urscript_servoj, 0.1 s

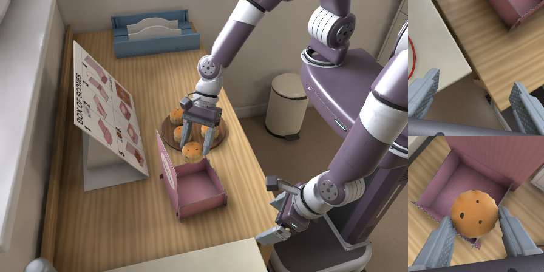R joints -10 15 58 69 55 22 94, 522 -37 133, 32 37 -87, 74 -67 -1, 58. L joints 22 14 43 107 82 25 36, 413 234 120, 34 -31 -89, -68 -73 0, 94. Torso joints 706. Base. Camera 683 579 803, -21 -68 -70, -96 29 1
servoj([-0.1785, 0.2657, 1.0193, 1.2119, 0.9521, 0.3826, 1.6403]) # right
rq_move(98) # right
servoj([0.3905, 0.2452, 0.7553, 1.8623, 1.4354, 0.4334, 0.6297]) # left
rq_move(0) # left
set_torso([0.706])
set_base([0.000, 0.000, 0.0000])

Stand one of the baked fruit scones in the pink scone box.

servoj([-0.2668, 0.4501, 0.9074, 1.1131, 0.9103, 0.3744, 1.7207]) # right
rq_move(104) # right
servoj([0.3916, 0.2466, 0.7542, 1.8625, 1.4332, 0.4351, 0.6307]) # left
set_base([0.000, 0.000, 0.0001])
